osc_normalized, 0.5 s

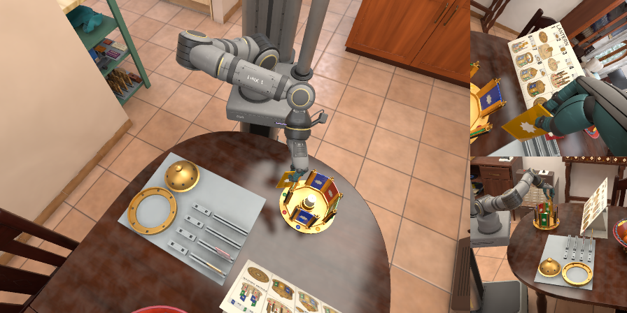R 445 167 276, 10 -9 -99, 96 29 7, 0, tips 13 32 104, 18 43 105, 4 44 105. Base. Camera 776 93 918, -48 -13 -87, -22 97 -2

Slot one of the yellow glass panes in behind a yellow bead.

[-0.414, 0.343, -0.077, -0.045, -0.016, 0.225, 1.00, 0.000, 0.000, 0.000, 0.000, 0.000, 0.000, 0.000, 0.000, 0.000, 0.000, 0.000, 0.000]
